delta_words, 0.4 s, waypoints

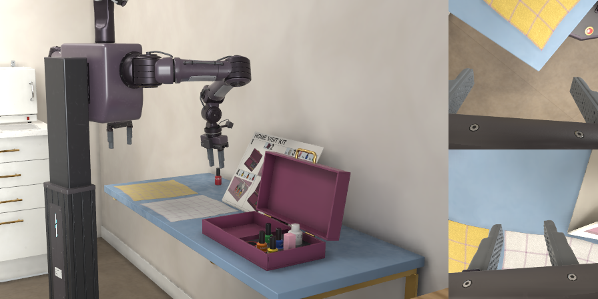R -29 478 2328, 10 99 10, 72 0 -70, 46. L -443 426 2505, 0 100 0, -50 0 -87, 110. Base. Camera 607, 0 18 98, 100 0 0

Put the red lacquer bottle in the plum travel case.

R left 5 down 6 away 164 cw 6 L left 1 away 1 tipaway 0 B500500500
